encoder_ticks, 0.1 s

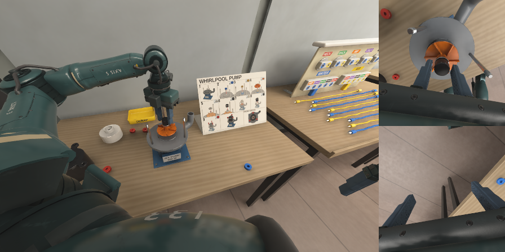R joints -27 133 25 119 -60 65 -138, 383 -279 205, 0 0 -100, 0 100 0, 110. L joints 98 68 -86 115 -82 99 49, 395 305 207, 0 0 -100, 3 -100 0, 37. Torso joints 331. Base. Head 29 41. Camera 103 40 507, 66 36 -66, 48 -88 0
1736,3557,2331,3405,1367,2791,478,110,3166,2827,1065,3361,1110,3173,2606,37,331,0,0,2048,2373,2518

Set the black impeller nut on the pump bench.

1738,3557,2332,3404,1368,2793,477,110,3179,2827,1052,3361,1114,3170,2270,37,330,0,0,2048,2373,2518
